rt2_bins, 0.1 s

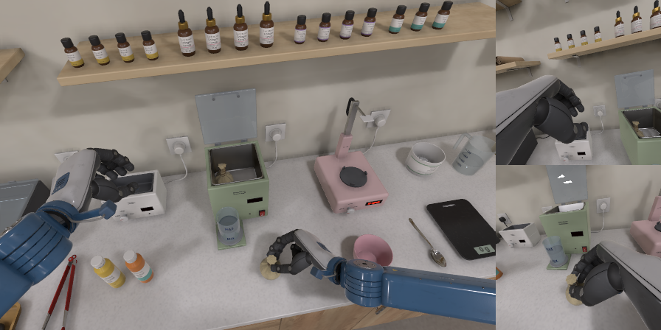R 611 94 88, 10 67 -73, 99 -15 0, 15, tips 22 47 177, 34 84 178, 9 83 178, -14 57 94, -30 56 85. L 750 441 396, 53 -33 -78, -85 -29 -45, 26, tips 21 -43 177, 30 -90 178, 6 -90 178, -18 -91 173, -39 -93 155. Camera 286 204 887, 67 -8 -74, -16 -99 -3

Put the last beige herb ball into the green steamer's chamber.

0 128 128 128 128 128 128 243 128 129 128 128 127 128 128 127 128 128 128 128 128 128 128 128 128 128 128 128 128 205 128 128 128 128 128 128 128 128 128 128 128 128 128 128 128
